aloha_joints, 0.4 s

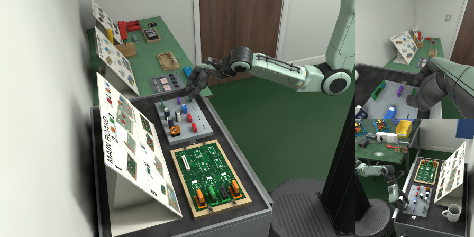R joints 1 -2 115 -31 -73 88, 610 -95 42, 59 11 -80, 21 -98 1, 19, tips 20 30 148, 20 83 150, 8 52 90, -14 48 80. Torso joints 778. Camera 639 934 710, 2 -79 -61, -100 3 -8
[0.013, -0.027, 2.015, -0.538, -1.270, 1.533, 0.16, 0.020, 0.030, 0.148, 0.020, 0.083, 0.150, 0.008, 0.052, 0.090, -0.014, 0.048, 0.080, 0.778]

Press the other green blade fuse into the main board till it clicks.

[0.011, -0.036, 1.987, -0.548, -1.239, 1.557, 0.16, 0.019, 0.030, 0.148, 0.020, 0.083, 0.150, 0.008, 0.052, 0.089, -0.014, 0.048, 0.080, 0.778]
